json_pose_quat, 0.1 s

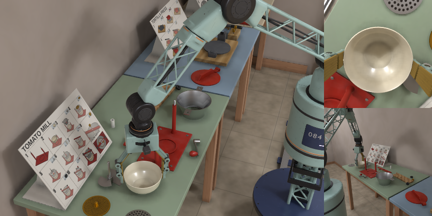R 662 -624 55, 0 0 -100, 51 -86 0, 151. Base. Camera 1757 -106 1270, -75 -30 -59, -37 93 0
{"arm": {"position": [0.662, -0.624, 0.055], "rotation": [0.001, 0.964, 0.265, 0.000], "gripper": 0.151}, "base": [0.000, 0.000, 0.000]}

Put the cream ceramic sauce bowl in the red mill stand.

{"arm": {"position": [0.662, -0.624, 0.065], "gripper": 0.140}}
